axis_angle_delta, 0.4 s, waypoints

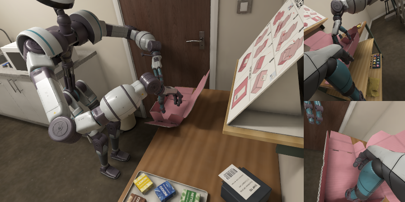R 710 -39 906, 0 0 -100, 49 87 0, 77, tips 21 9 153, 30 106 154, 6 106 154. L 519 246 901, 12 -17 -98, -50 84 -21, 119, tips 21 14 152, 30 -130 154, 6 -130 154. Base. Camera 1068 -832 1576, -42 70 -58, 90 40 -16

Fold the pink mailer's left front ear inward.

right position: 0.0 0.0 -3.0; rotation: 0.41 -0.81 -0.43 0.4; gripper: 7.6; thumb: 0.0 0.0 0.0; index: 0.0 0.1 0.0; middle: 0.0 0.0 0.1
left position: 0.0 0.0 0.1; thumb: 0.0 -0.1 0.0; index: 0.0 0.1 0.0; middle: 0.0 0.1 0.0
base: 0.0 0.0 0.0
